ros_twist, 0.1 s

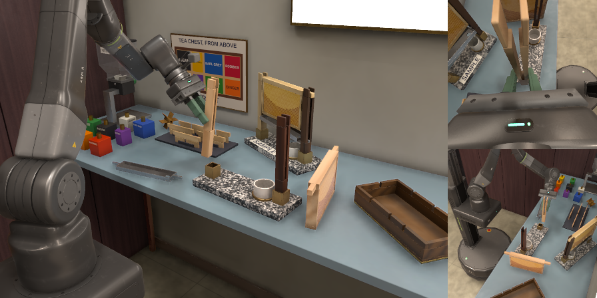R 570 26 192, 11 -63 -77, -99 -17 0, 23. Camera -254 -661 563, 73 56 -40, 60 -80 -2

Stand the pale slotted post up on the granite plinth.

twist: {linear: {x: -0.024, y: -0.038, z: -0.023}, angular: {x: -0.35, y: 0.01, z: -0.62}}
gripper: {position: 0.000}
